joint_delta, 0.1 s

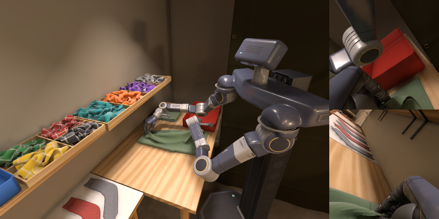R joints 67 50 -59 57 100 -61 -75, 582 -396 69, 35 26 -90, 73 53 43, 0, tips 14 36 125, 22 51 126, 2 52 127, -12 47 121, -28 49 109. L joints -17 54 -73 83 77 -49 -31, 218 -287 119, -13 -28 -95, 38 87 -31, 0, tips 15 -38 125, 21 -54 127, 1 -53 126, -13 -48 122, -27 -49 109. Torso joints 561. Base. Camera 525 676 801, -7 -89 -46, -99 11 -6

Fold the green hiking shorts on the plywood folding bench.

R490502508462513481456500t507547472i496473486m503483491r500500500l500501500 L445515488436510509482500t507454472i498529485m504513493r500500500l500500500 B500500500
